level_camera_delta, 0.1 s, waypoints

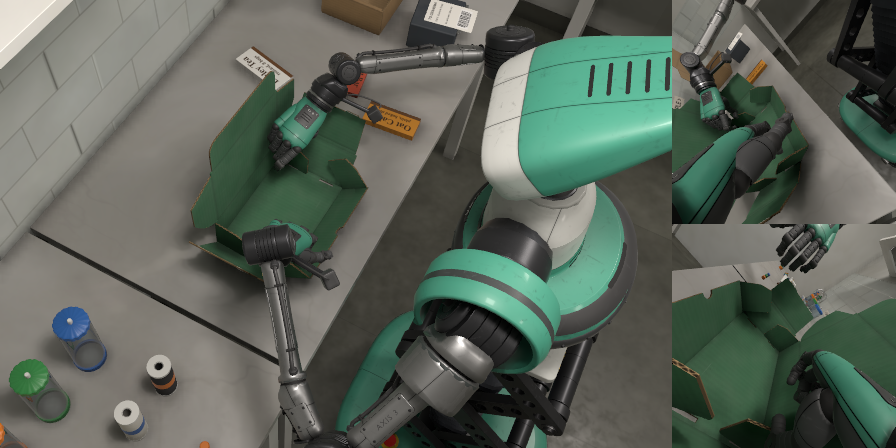R -23 1249 900, -36 93 -5, -48 -23 -84, 25, tips 17 19 106, 16 75 108, 6 44 74, -10 40 66, -22 39 60. L -13 1171 606, -18 98 -10, -45 -17 -88, 0, tips 64 -96 80, 23 -81 105, 4 -85 112, -13 -79 106, -32 -70 92. Base. Camera 1321, 5 85 52, 100 -6 0

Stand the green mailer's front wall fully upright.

R500508500498500500503t503496501i500500500m500500500r500500500l500499500 L490540510500500500500t501500500i500500500m500501500r500500500l500501499 B500500500
